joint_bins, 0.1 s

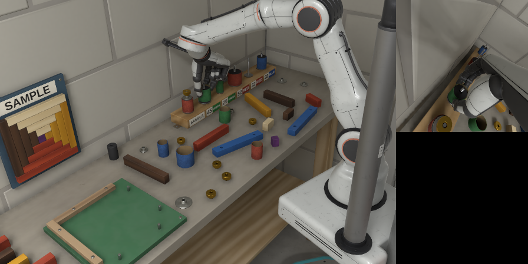R joints -19 20 94 -64 73 89, 690 74 91, 15 3 -99, 39 -92 3, 39, tips 21 34 176, 34 94 178, 9 94 177, -15 61 80, -31 60 72. Torso joints 410. Base. Camera -517 894 832, 71 -46 -54, -57 -82 -5

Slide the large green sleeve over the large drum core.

128 129 128 127 129 128 45 128 128 128 128 128 128 128 128 128 128 128 128 128 128 128 128 128 128 128
